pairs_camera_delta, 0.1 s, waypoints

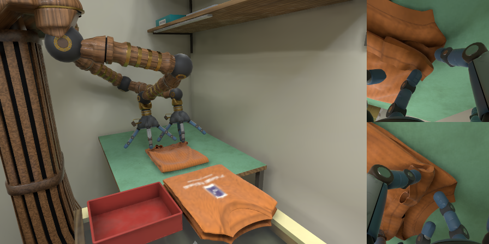R -192 138 1369, 13 99 7, -16 -5 99, 38, tips 0 -29 179, 144 0 159, 0 29 179, -146 0 157. L -7 107 1455, 13 99 7, -16 -5 99, 38, tips 0 29 179, 146 0 157, 0 -29 179, -146 0 157. Base. Camera 1377, -3 -96 -28

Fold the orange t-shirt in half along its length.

R: position x=-4 y=-26 z=+0 rotation rx=-0.8 ry=+0.1 rz=-0.3 grip=-1 thumb thumb_x=+0 thumb_y=+0 thumb_z=+0 index index_x=+1 index_y=+0 index_z=-2 middle middle_x=+0 middle_y=+1 middle_z=+0 ring ring_x=+1 ring_y=+0 ring_z=+1 | L: position x=-4 y=-27 z=+0 rotation rx=-0.7 ry=+0.2 rz=-0.4 grip=+1 thumb thumb_x=+0 thumb_y=+0 thumb_z=+0 index index_x=+0 index_y=+0 index_z=+0 middle middle_x=+0 middle_y=+0 middle_z=+0 ring ring_x=+0 ring_y=+0 ring_z=+0 | base forward=+0 left=+0 turn_left=+0.0
